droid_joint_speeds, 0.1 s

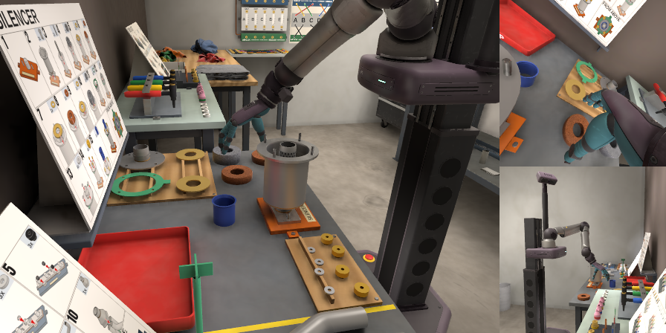R joints -51 79 -55 123 -33 -51 81, 481 11 104, 0 0 -100, 100 -3 0, 96, tips 15 -12 123, 22 105 124, 4 106 125, -13 107 122, -28 104 102. Torso joints 780. Base. Camera 601 894 469, -14 -90 -42, -99 14 2

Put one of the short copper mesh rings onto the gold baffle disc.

[0.27, 0.32, 0.07, -0.26, 0.16, -0.13, -0.08, 0.00, 0.000, 0.000, 0.000, 0.000, 0.000, 0.000, 0.000, 0.000, 0.000, 0.000, 0.000, 0.000, 0.000, 0.000, 0.000, 0.000, 0.000, 0.000, 0.00]
